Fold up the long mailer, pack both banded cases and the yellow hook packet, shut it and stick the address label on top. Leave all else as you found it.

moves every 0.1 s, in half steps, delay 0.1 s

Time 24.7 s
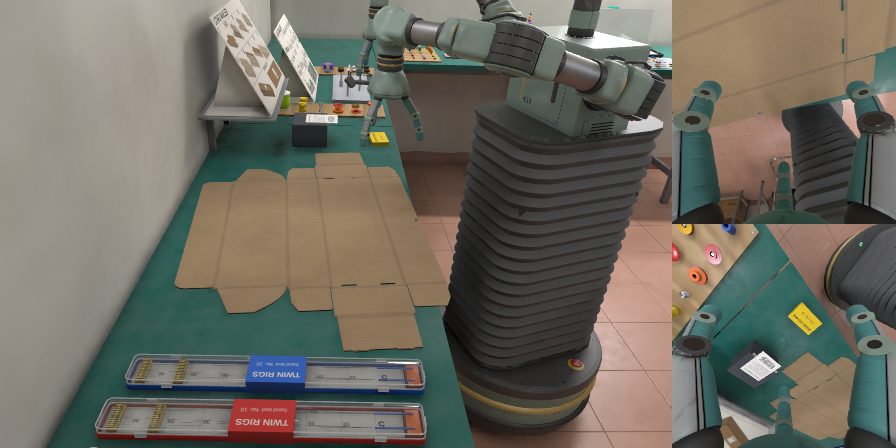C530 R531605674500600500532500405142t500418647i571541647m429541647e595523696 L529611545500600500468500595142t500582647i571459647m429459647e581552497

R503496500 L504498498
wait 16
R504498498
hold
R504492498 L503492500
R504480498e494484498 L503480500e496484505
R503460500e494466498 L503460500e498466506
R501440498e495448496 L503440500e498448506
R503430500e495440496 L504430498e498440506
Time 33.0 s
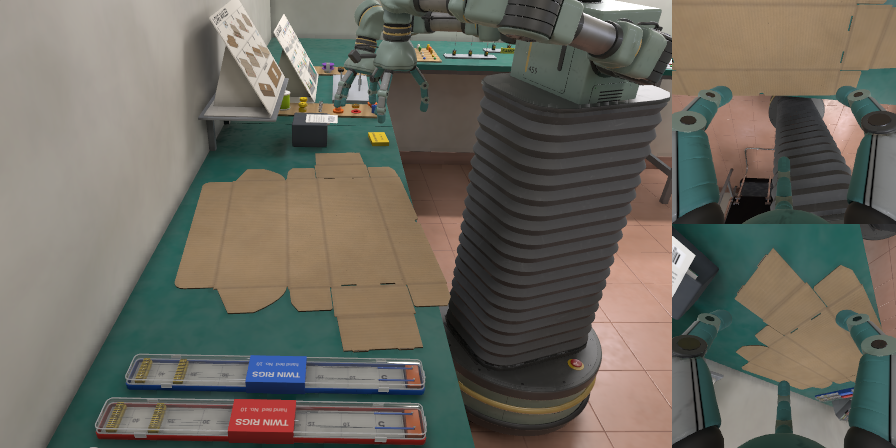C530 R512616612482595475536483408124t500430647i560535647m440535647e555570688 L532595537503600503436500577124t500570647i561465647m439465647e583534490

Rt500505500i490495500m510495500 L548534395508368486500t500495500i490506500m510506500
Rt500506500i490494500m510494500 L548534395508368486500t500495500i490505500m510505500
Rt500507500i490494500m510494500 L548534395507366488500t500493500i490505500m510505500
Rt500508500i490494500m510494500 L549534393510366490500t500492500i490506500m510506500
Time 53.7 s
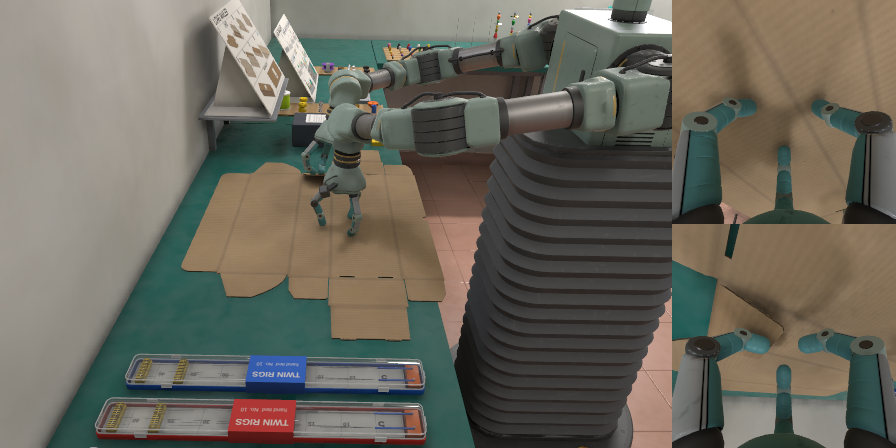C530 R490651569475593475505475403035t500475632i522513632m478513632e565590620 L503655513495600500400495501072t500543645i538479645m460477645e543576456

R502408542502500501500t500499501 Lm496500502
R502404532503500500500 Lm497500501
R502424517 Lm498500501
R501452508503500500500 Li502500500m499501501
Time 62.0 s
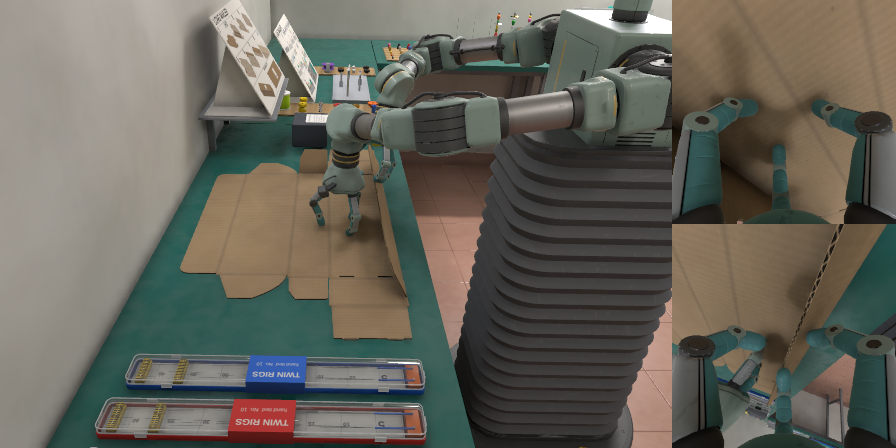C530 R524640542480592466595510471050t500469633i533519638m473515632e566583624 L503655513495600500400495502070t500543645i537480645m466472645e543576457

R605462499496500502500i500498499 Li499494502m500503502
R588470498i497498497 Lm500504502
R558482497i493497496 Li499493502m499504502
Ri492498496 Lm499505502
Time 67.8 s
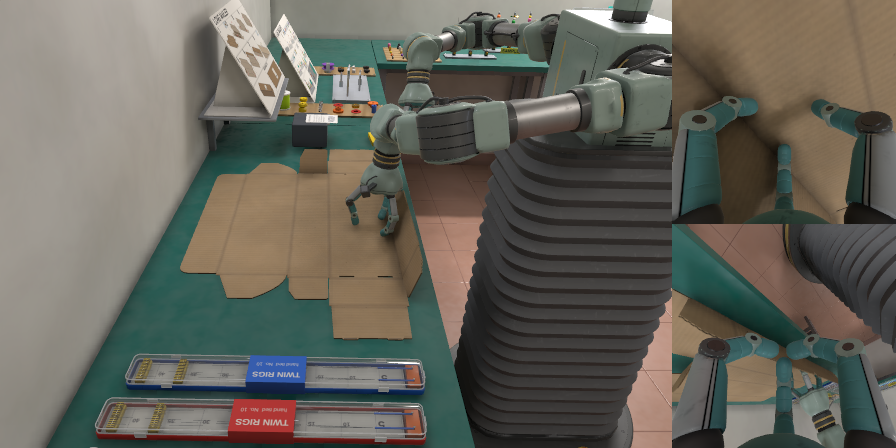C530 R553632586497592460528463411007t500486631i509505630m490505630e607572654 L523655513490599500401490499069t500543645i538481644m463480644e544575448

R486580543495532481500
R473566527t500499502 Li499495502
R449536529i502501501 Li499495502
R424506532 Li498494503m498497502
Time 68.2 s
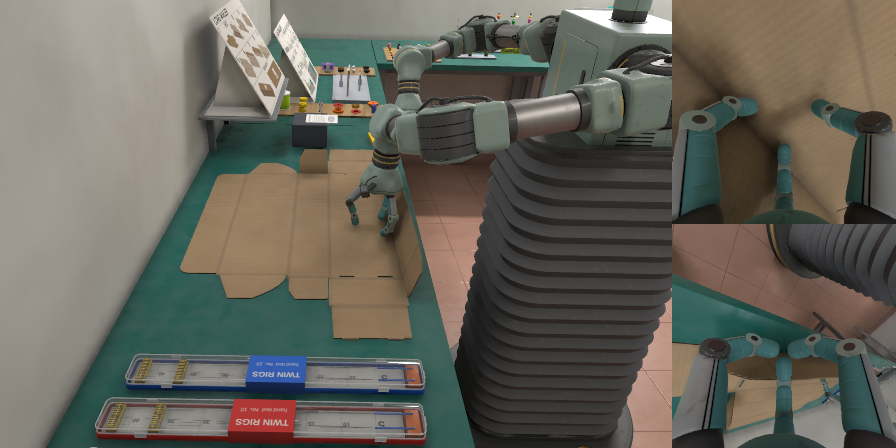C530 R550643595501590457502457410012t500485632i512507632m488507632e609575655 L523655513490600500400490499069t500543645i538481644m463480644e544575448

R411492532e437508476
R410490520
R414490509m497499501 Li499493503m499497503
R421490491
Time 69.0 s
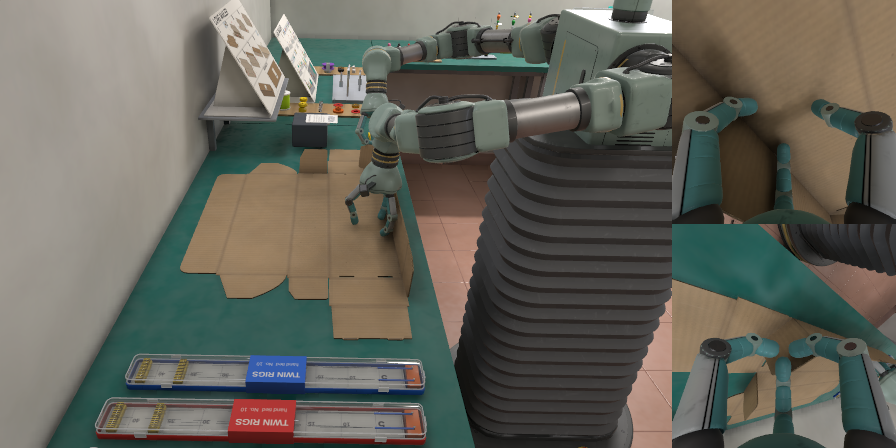C530 R527642597501590457501457410013t500485633i513507632m488506632e592578647 L522655513490600500400490499069t500543645i538480646m464479646e544575448

R487490433m498502501 Li498492501
R503490431
R519496428m501501500 Li499492501m497498501
R531500432i500503502
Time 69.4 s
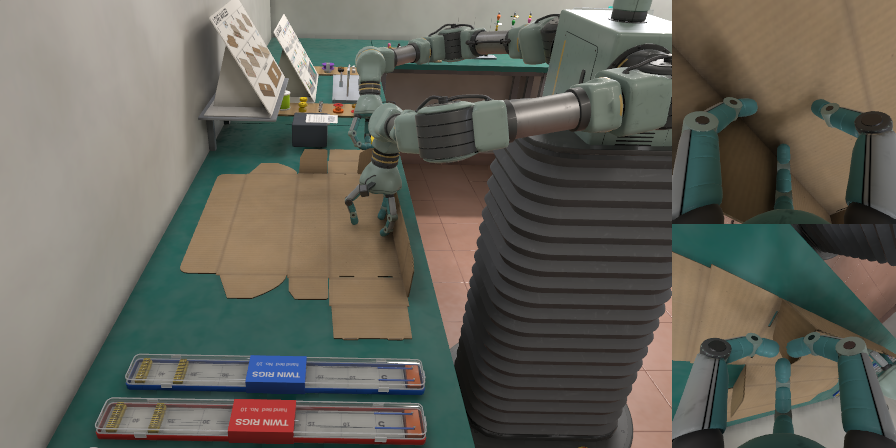C530 R523641589501590457501457410013t500485633i512505631m485507633e586579643 L522655513490600500400490499070t500543645i537479646m463478645e544575448

R541506438i501503502m502500500
R545508449i501503502
R546512458
R529506477 Li499492502
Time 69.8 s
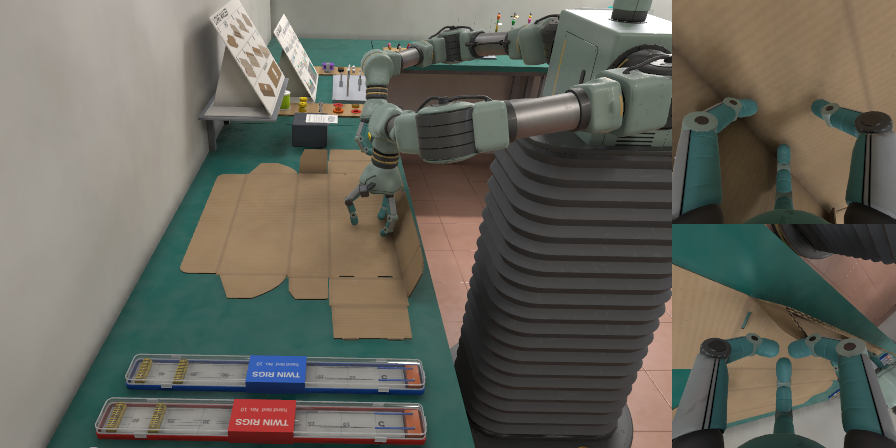C530 R528642579501591458501458409013t500485633i512508632m487508633e586581643 L522655513490600500400490499070t500543645i537479645m463478645e544575448

R497494500i502501501
R469480526 Li499491502m497498502
R453468550i502500501
R458452563 Li500491502
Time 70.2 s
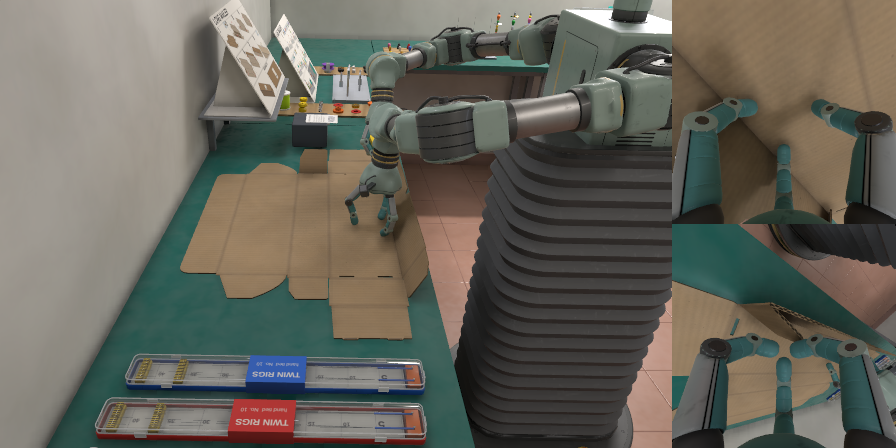C530 R530642578501590457501457410014t500485633i512509633m487507633e587581643 L522655513490599500401490499070t500543645i537479645m463478645e544575448

R474434569i501499501
R490432558i500499500
R499448537
Ri499499499 Li500491501
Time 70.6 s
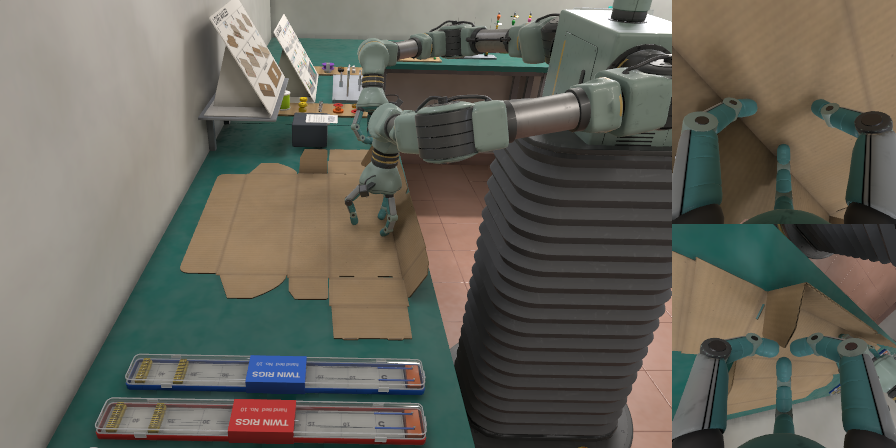C530 R525634588501590457501457410014t500485633i514508634m487507633e587576645 L522655513490600500400490499070t500543645i537479645m463478645e544575448

hold
hold
hold
Li500491502m496499502
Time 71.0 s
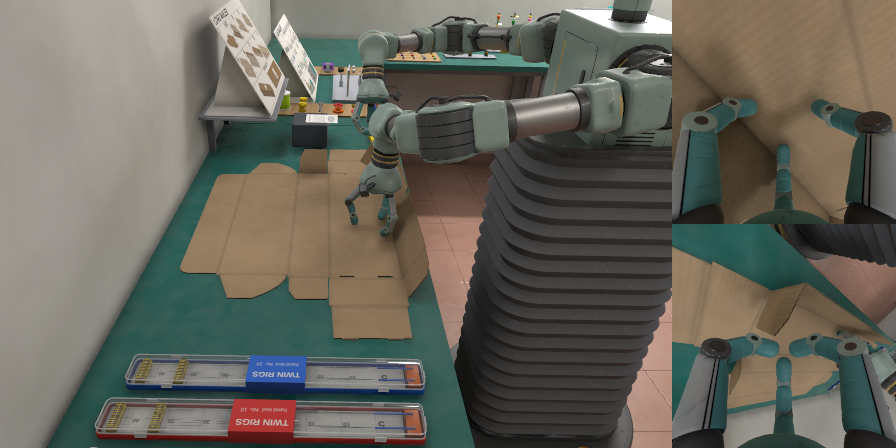C530 R525630590501590457501457410013t500485633i513508633m487507633e588575645 L522655513490599500401490499070t500543645i537479645m463478645e544575448

hold
R494496523506500499500t500492500i507504500m493504500 Li500490502
R485494567511500499500t500488500i510506500m490506500
R474494610517500501500
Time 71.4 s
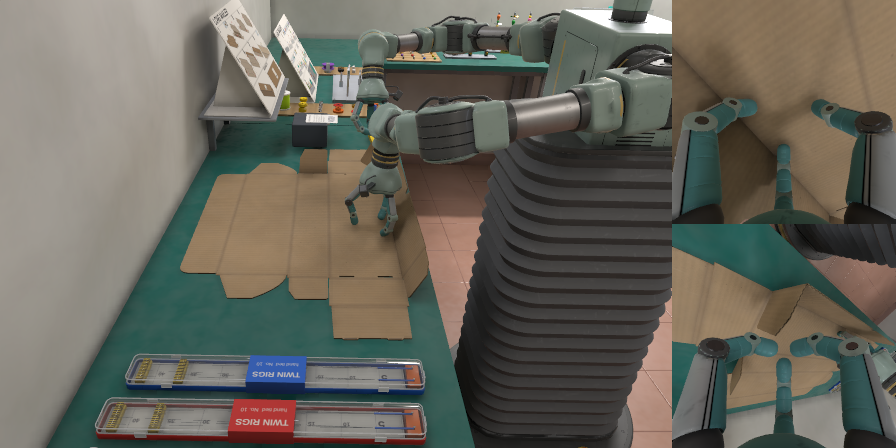C530 R524630591501591458501458409020t500481633i516509633m484509633e588575645 L522655513490599500401490500070t500543645i537479645m463478646e544575448

R469498636520500501500
R470514642524500501500
R473542637526500500500
R480570622528500500500 Lm496499501
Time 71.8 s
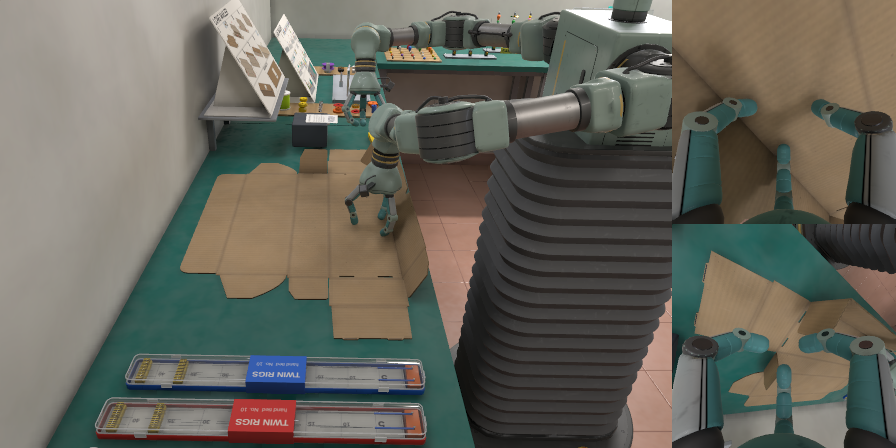C530 R520631611500595468501468405037t500473633i523513633m477513633e588571646 L522655513490599500401490500070t500543645i537479645m463478646e544575448

R485592606528500500500
R491600579523500500500
R494602549 Li501489501
R499582524
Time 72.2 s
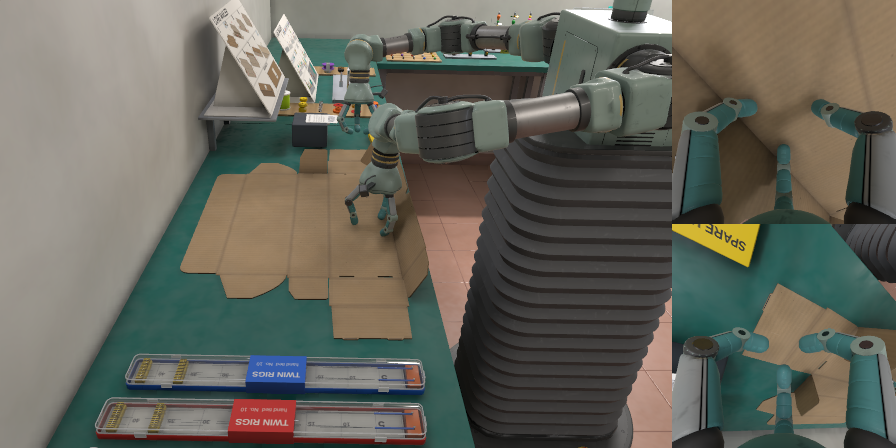C530 R517645627501598480501480402037t500473633i523513633m477513633e586574645 L522655513490600500400490500070t500543645i537479645m463478645e544575448

R501554508504500501500
Lm496500502
hold
hold
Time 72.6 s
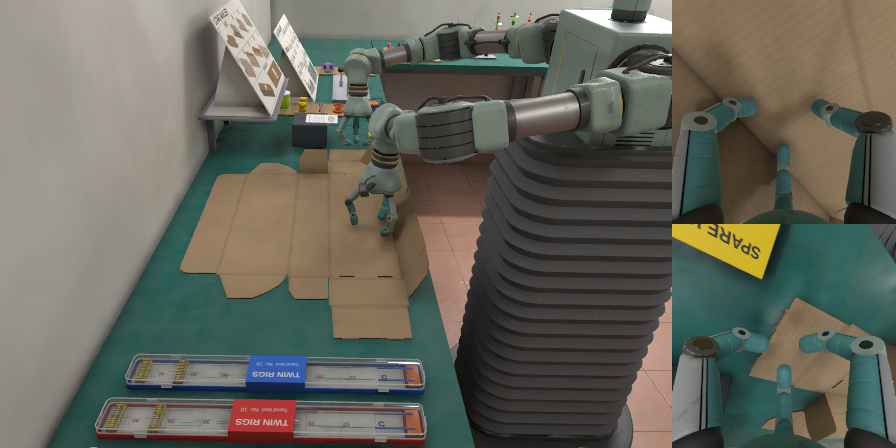C530 R517654630501598482501482402037t500473633i523513633m477513633e585578643 L522655513490599500401490500070t500543645i537479645m463478645e544575448

hold
R501514498
R502530497
R503534492
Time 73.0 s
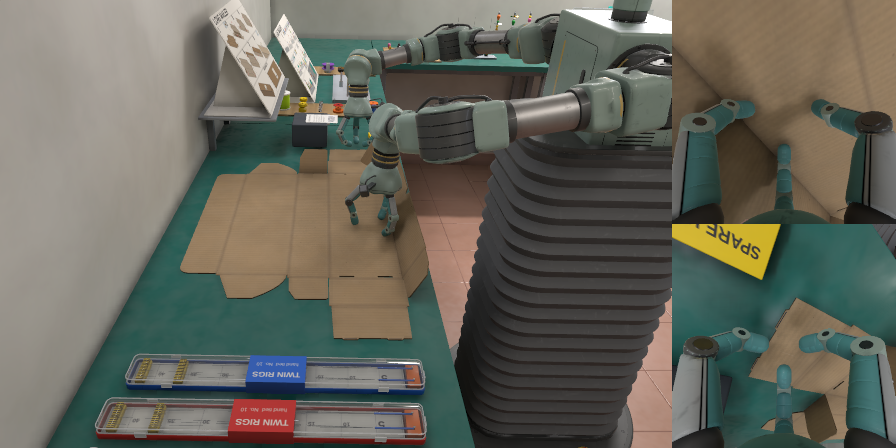C530 R517655630500598482501482402037t500473633i523513633m477513633e585579643 L522655513490600500400490500071t500543645i537476645m463479645e544575448

R503526490 Li502494502
R501514486 Li501495502
R500504484
R501500483 Lm495498502
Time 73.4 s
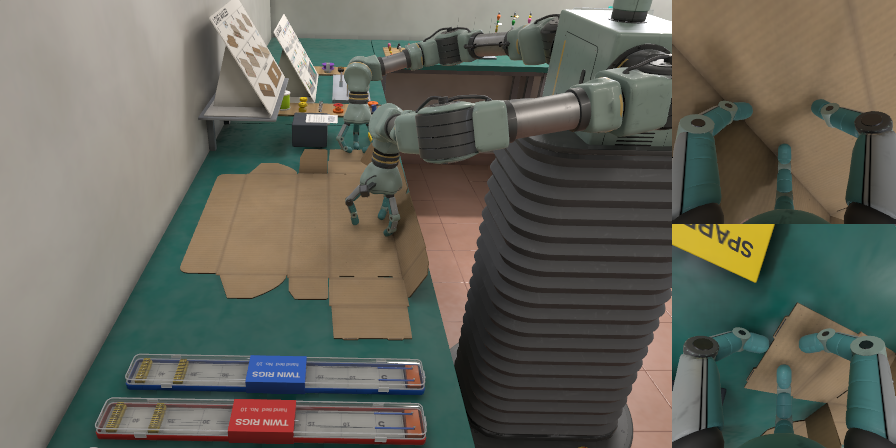C530 R517659628500598482501482402037t500473632i523513633m477513633e585581642 L523655513491600500400491499071t500543645i537472645m463480645e544575448

R501500486 Li502500503m495497502
Li502501503
R502500491500500500500 Li502502503
Li502503503m495496502
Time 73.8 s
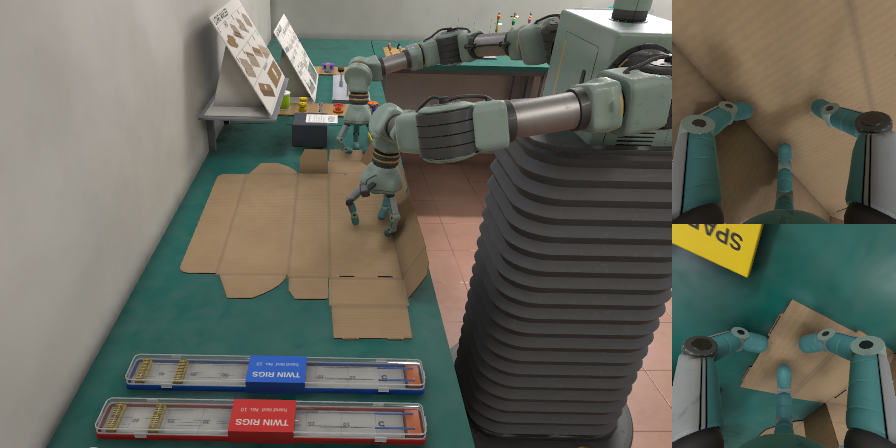C530 R517659627500599483501483401037t500472633i523513633m477513633e585581642 L523655513491600500400491499071t500543645i536472645m463480646e544575448

Rt500502500 Li501502502
Li501503502m495495501
Rt500503500
R502498494497500500500 Li501504502m494494502
R501488496487500500500 Li501505502
R501476498476500499500t500504500 Li501506502m494493502
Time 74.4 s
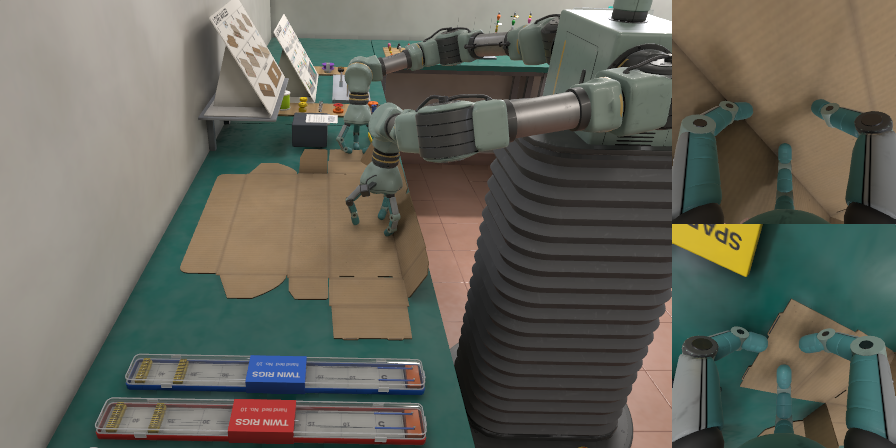C530 R517659627500599483501483401038t500472633i523513633m477513633e585581642 L523655513491600499400491499071t500543645i536473646m463480645e544575448

R501464498466500498500 Lm494493501
R501456496463500499500 Li501507501
R500446490462500500500t500505498 Li501508501m494492501
R501440483463500501500 Li501509501
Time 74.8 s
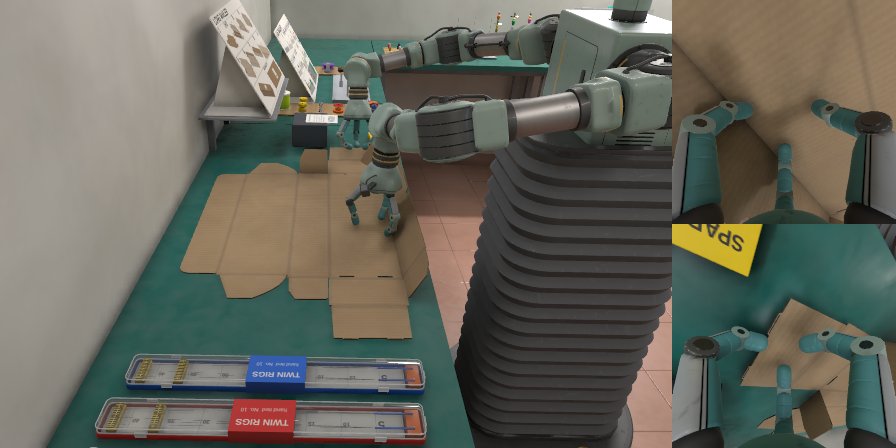C530 R517655627501595470501470405038t500472634i523513633m477513633e585581642 L523655513491600499400491498071t500543645i536473646m463480645e544575448

R501436473467500500500t500506497 Li501510501
R500436462472500500500t500506497 Lm493491502
R500442452 Li500511501
R501448444 Li500512501
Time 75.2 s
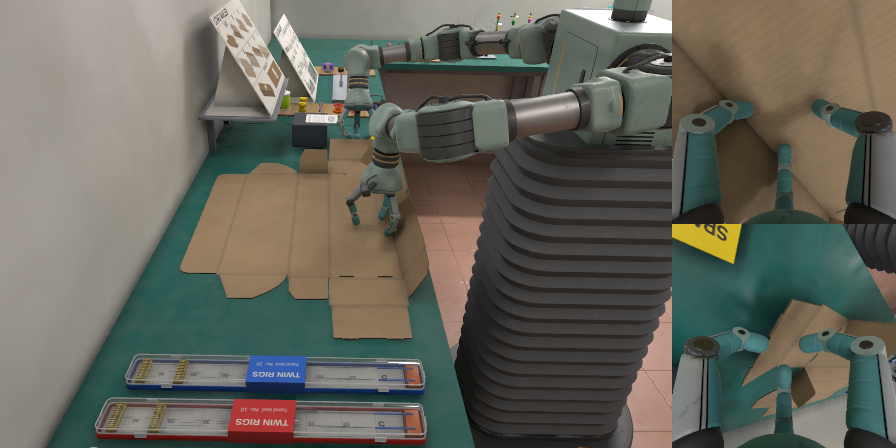C530 R517646625500589455501455411037t500474632i523513633m477513633e586579643 L523655513491600499400491498071t500543645i537474645m463480645e544575448

R501458437500500500500 Li501513501
R501464432508500499500t500501501 Lm495492501
R501474427516500500500t500499502 Li501510501
R502482433518500499500
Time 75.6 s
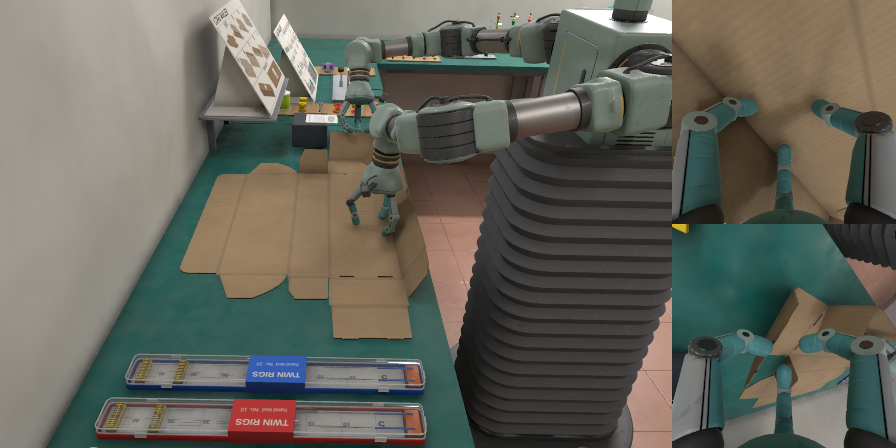C530 R517639617500588453501453412034t500478630i523513633m477513633e587577644 L523655513491600500400491498070t500543645i537479645m462479645e544575448

R500488467510500500500t500497503 Lm495492502
R501492511500500500500 Li501507501
R501500554490500500500t500496503
R499510578487500500500t500496502 Lm496492502
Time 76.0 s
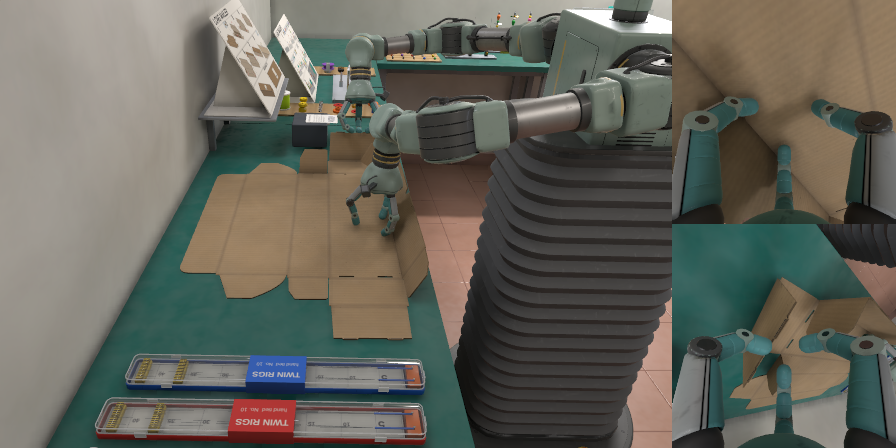C530 R517637611500591459501459409035t500476632i523513633m477513633e586575644 L523655513491600500400491498070t500543645i537481645m462478645e544575448

R500528584 Li501505501
R500544577t500499500
R500560564t500501499 Li501503501
R501570547503500500500 Li500503502
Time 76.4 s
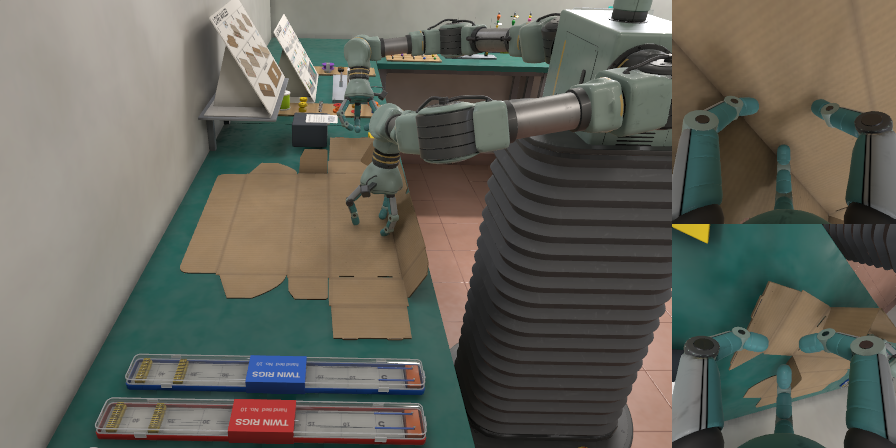C530 R517640623500589454501454411037t500473634i523513633m477513633e586576644 L523655513491600500400491498070t500543645i538482645m462478645e544575448

R501570521506500499500 Li500502502
R502564494507500501500 Li500501502
R502550466 Lm496494502
R502532443502500501500 Li501500501
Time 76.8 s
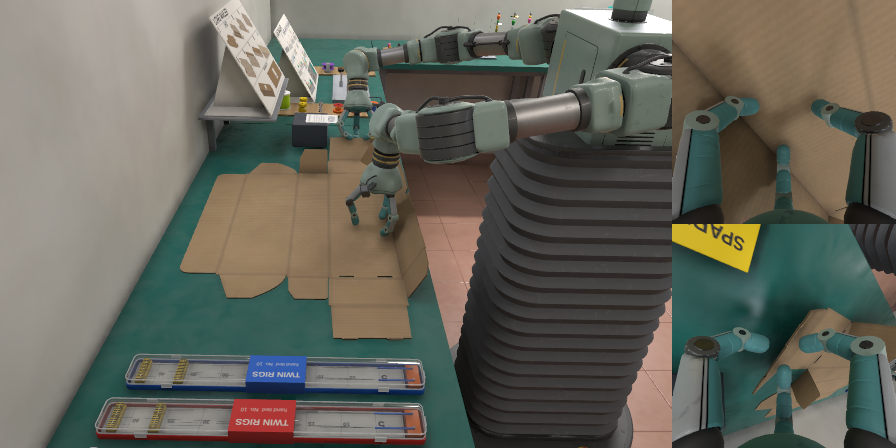C530 R517650628501589455501455411037t500474633i523513633m477513633e584581641 L523655513491600500400491498070t500543645i537482645m462477645e544575448

R502506430490500500500 Li501500501m497495502
R501482427474500500500 Li501499501
R501464434462500500500 Li501499502
R502454440457500499500 Li501498502
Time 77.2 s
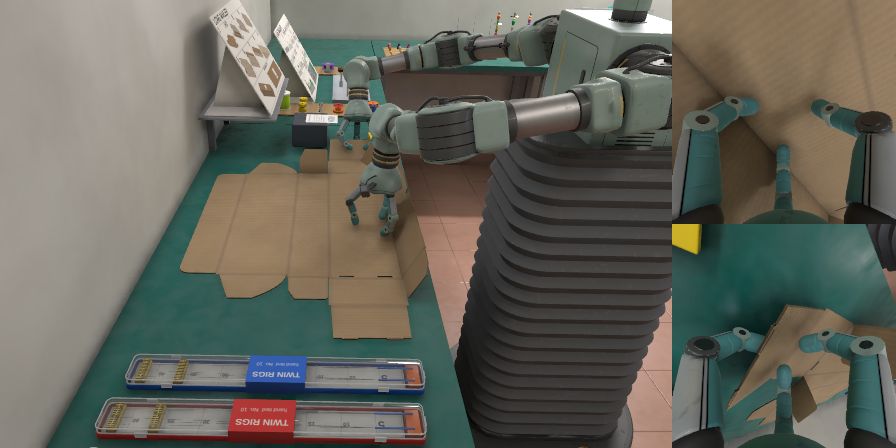C530 R517654619501588452501452412037t500474633i523513633m477513633e585584641 L523655513490600500400490498070t500543645i537481645m462477645e544575448

R501446447463500499500 Lm497496502
R503442448474500500500 Li501497502
R501436447492500501500 Lm497497502
R502434440509500502500e506466515 Li501496502
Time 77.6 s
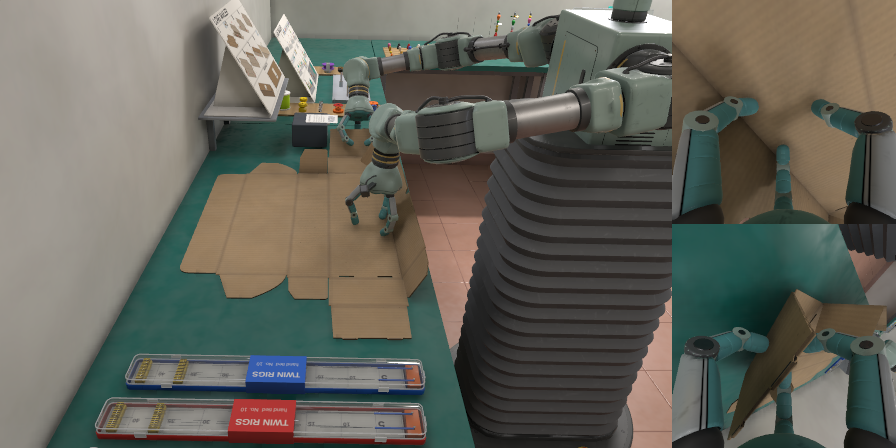C530 R517647611501577436501436423037t500473633i523513633m477513633e585584641 L523655514490600500400490499070t500543645i537481645m462477645e544575448

R502434430526500500500
R501436422538500500500 Lm497498502
R503442413548500500500 Li500495501
R502450404551500500500t500502500
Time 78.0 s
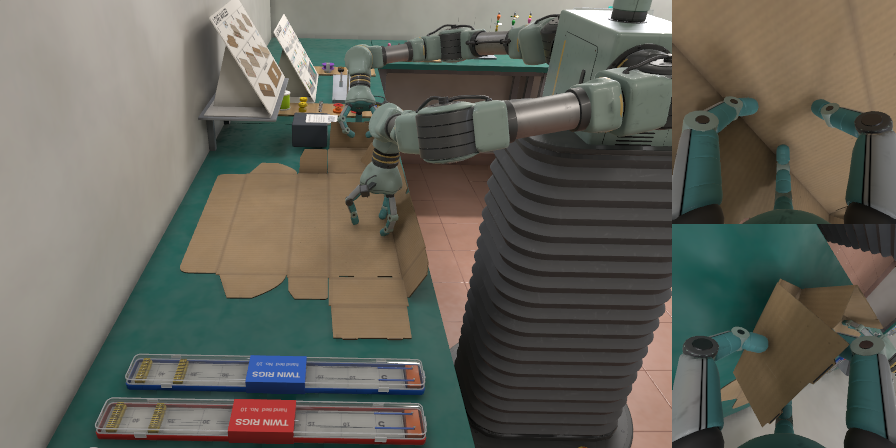C530 R517637602501582443501443418038t500472632i523513633m477514633e586579644 L523655514490600500400490499070t500543645i538481645m462477646e544575448

R503460400553500501500m499499499 Li500494501m497499502
R503472400553500501500
R502484407551500500500t500503501 Li500494502
R501490422546500500500 Li501493502m498500502
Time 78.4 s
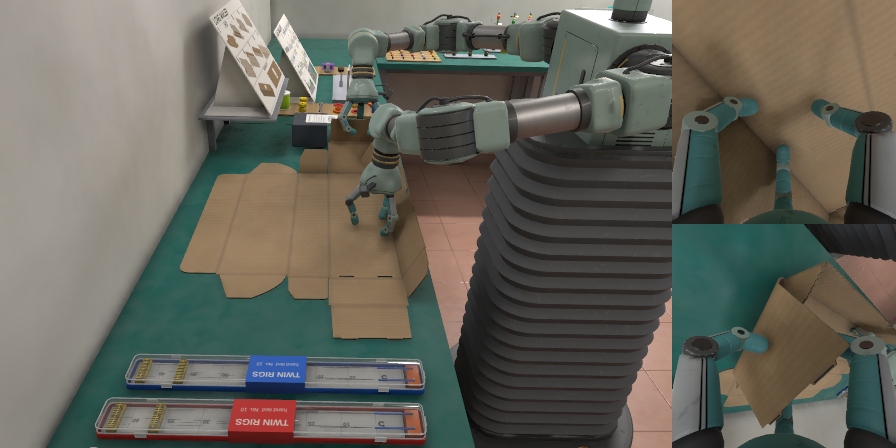C530 R518630589501594467502467406038t500473632i523514633m477514632e580572640 L522655513490600501400490499071t500543645i537480645m462477646e544575447

R500468462527502501500m500499500
R498440503509502502500 Lm498501502
R490410535 Li501493502m499501502
R484400543 Li501492502m499502502
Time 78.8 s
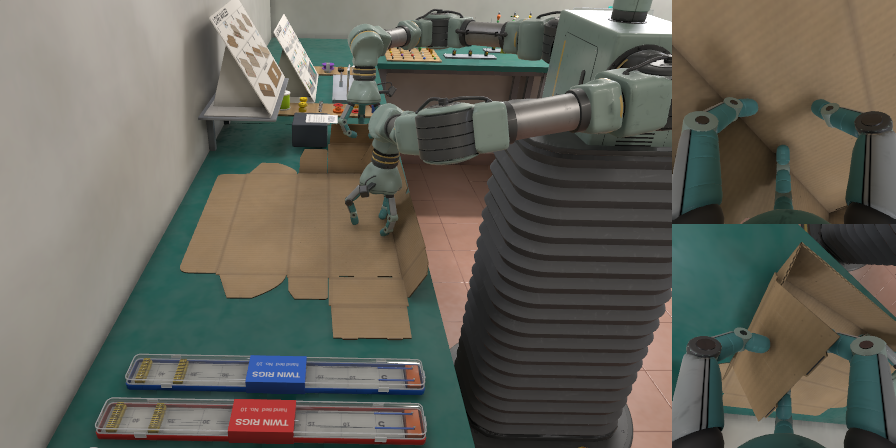C530 R517627581500599485501485401036t500475633i523514633m477513632e572568635 L522655513490600501400490499071t500543645i537480645m462476646e544575448

R484418533
Rt500500499 Lm499502501
Rt500499500 Li501491501
Lm499503501
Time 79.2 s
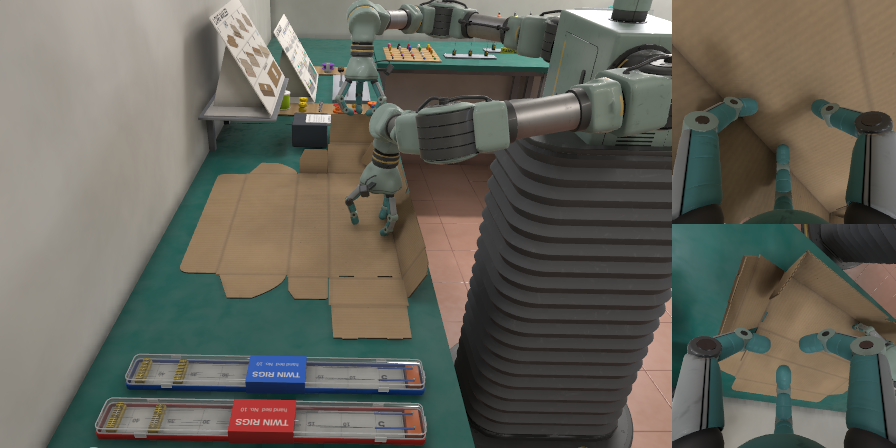C530 R515614587500599483501483401036t500475633i523514633m477513632e574561636 L523655514490600501400490500070t500543645i537480646m462477646e544575448

hold
Rt500499500 Li501490501
R500498490500498500500t500495500i503502500m497502501 L503514492t500496496i497496496m504505496
R503502441504486501500t500492503i511506507m490507508 L493474477500492503500t500491492i489504488m511508487
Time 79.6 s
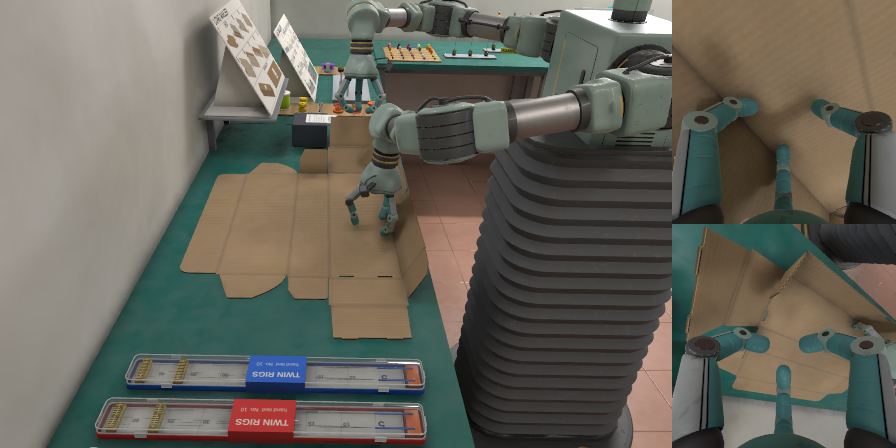C530 R515614587500599483501483401037t500474633i523514633m477513632e574561636 L523655514490600501400490500071t500543645i537479645m462477645e544575448

R507506385509474502500t500487511i511506511m489507512 L480432454502484501500t500488488i489506488
R511512338513466503500t500487512i509505510 L455410418510462500500t500489492i491507492m510505492
R513518316513462503500i506503506m494503506 L437420384515442497500t500493495i498503497m503501497
R513528309512464504500t500494504 L424448358521424493500i497502499m504502499
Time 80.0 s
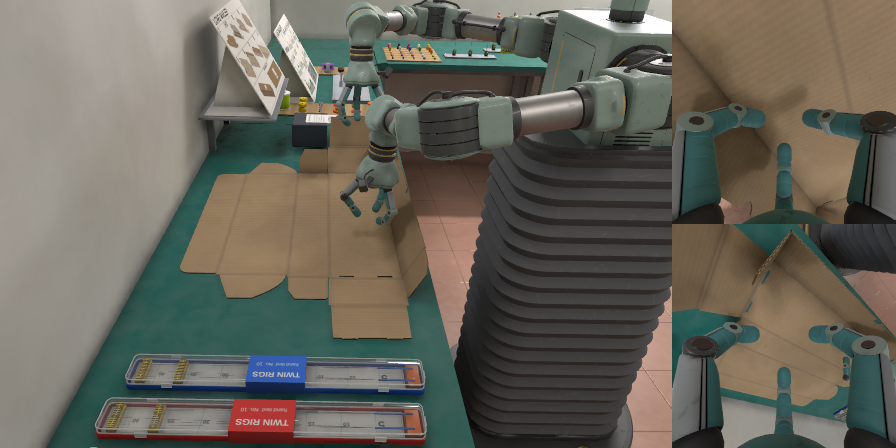C530 R515615572501599487513487402065t500459644i535520644m465520644e567561630 L519647507490599502401490489043t500529634i525485633m474485633e544571442

R511538309510464503500t500499501m498501501 L417466347523416493500t500499499i499501499m501500499
R509544311510466503500 L412474346523412493500t500504504i493504497m507504497
R507546314510466503500t500501499 L412478346523412493500t500506503i499501500m501501500
R506550316509468505500 L419484351523410493500t500498499
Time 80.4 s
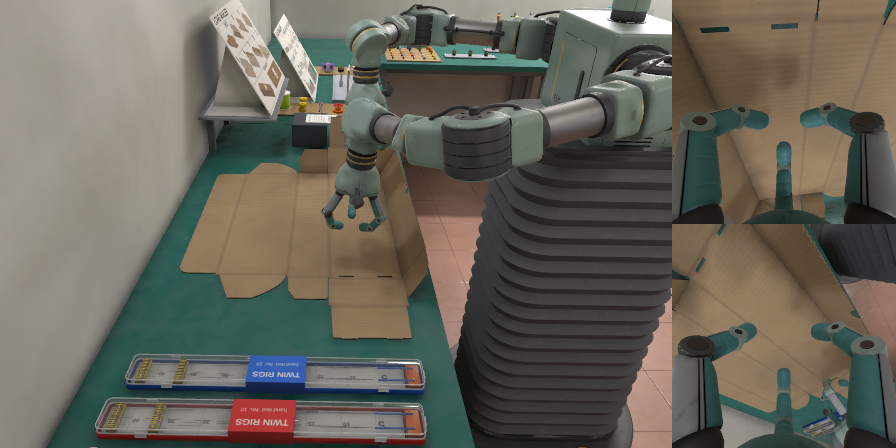C530 R517621544502600494531493405069t500457646i537521645m463521645e554562611 L506642485492599509415498448037t500529635i522487631m478487631e550571424

R505562320509470505500 L428490362523410493500t500496497
R504582330508474503500 L443502376523410493500
R502604349506478502500 L453510392523412493500
R502620382503484502500 L463518402523412493500
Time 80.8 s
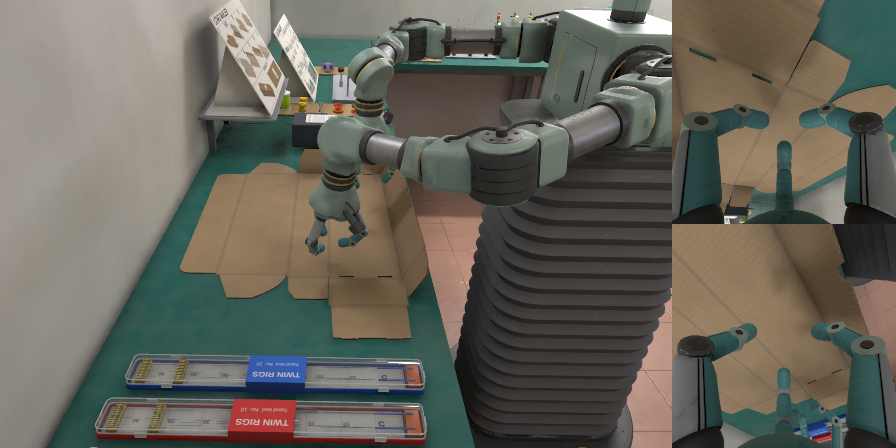C530 R517631517501600499546499411069t500457646i537521645m463521645e545566586 L495641464489598517448509415037t500527633i523487632m477487632e556573412

R503626416 L469526414523414493500
R503614451500494503500 L477546433519430495500
R503598477 L485564455514448496500
R502574494 L493558474
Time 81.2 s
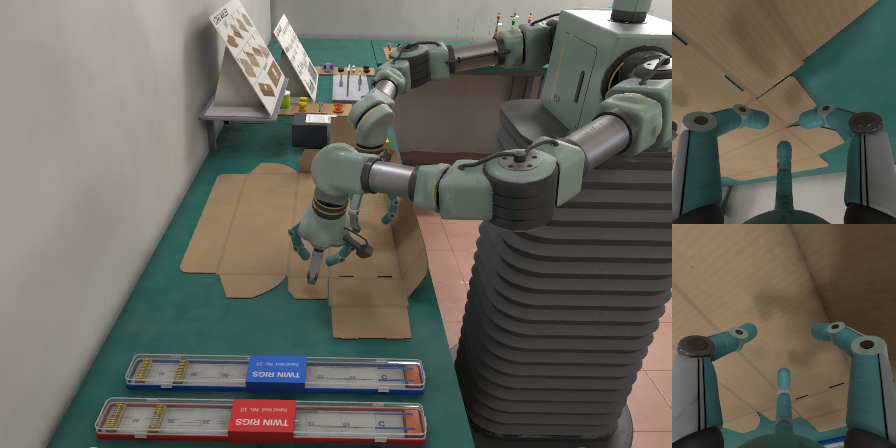C530 R517650503500600500551500414069t500457646i537521645m463521645e545578568 L490646451484596523487521403037t500527633i523487632m477487632e561579406

R503554500
R503532502 L500514497502494501500
hold
Rm499501501
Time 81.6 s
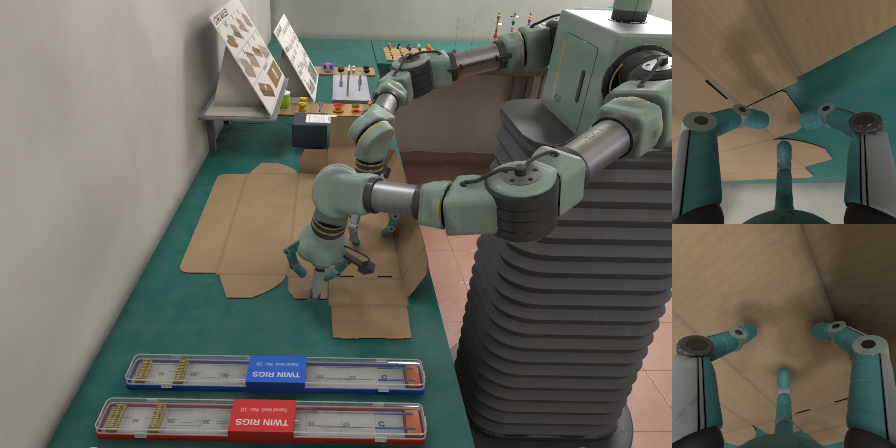C530 R517656503500600500551500414069t500457645i538521644m463521645e546583566 L489652449483595524496524403037t500527633i523487632m477487632e563584406

hold
Ri499501502
hold
Rm499502502 L502498501
Rm498502502
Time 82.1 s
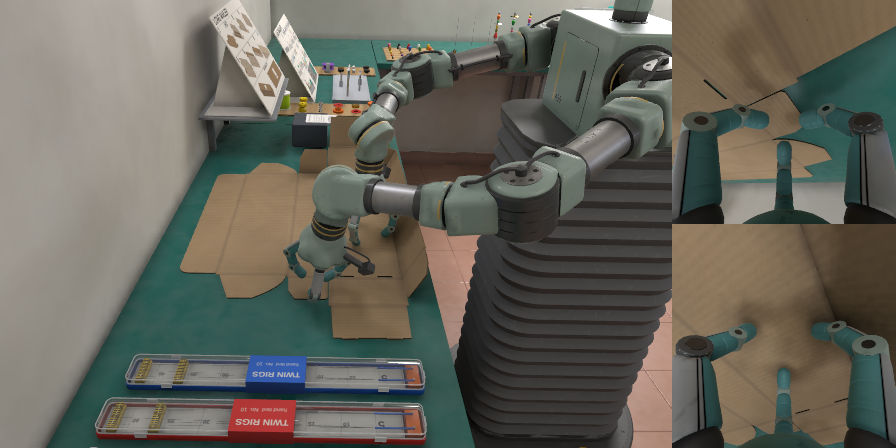C530 R517656503500600500551500414069t500457645i538521645m463521645e546583565 L489652449482595524497524403037t500527633i523487632m477487632e563584406

Ri499502502 L502508501
L500528503
Ri499502502 L499540507498500499500
Rm498503502 L500536510
L499522514
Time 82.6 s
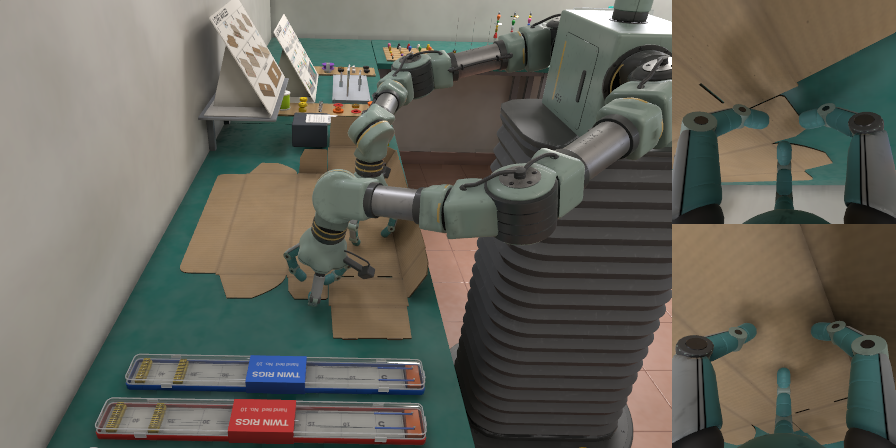C530 R517656503500600500551500414069t500457645i538521645m463521645e546583566 L489655449483595524497524403037t500527633i523487632m477487632e563586407

Ri499503503m497503502 L500510516
L500502516
L502502514
Ri499503502 L500500513
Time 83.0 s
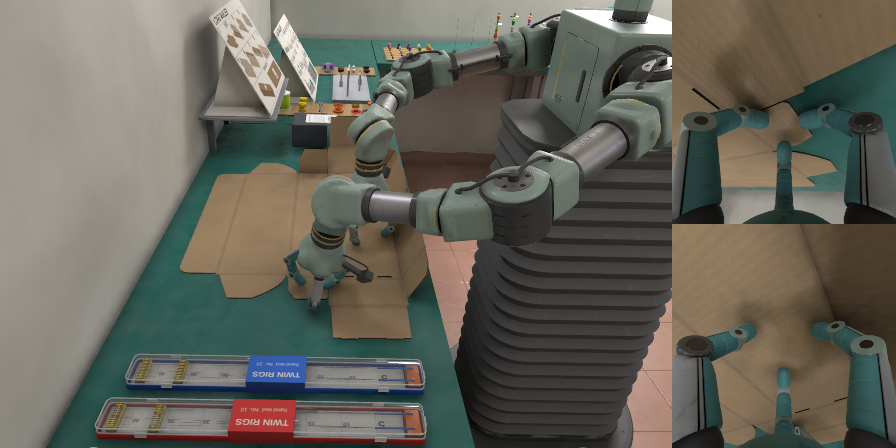C530 R517656503500600499551499414069t500457645i537521645m463521645e546583566 L489658451483596524497523403037t500527632i523487632m477487632e562587409

Rm497504502
hold
Rm496504502 L501502508
Ri499504502 Lt500497500
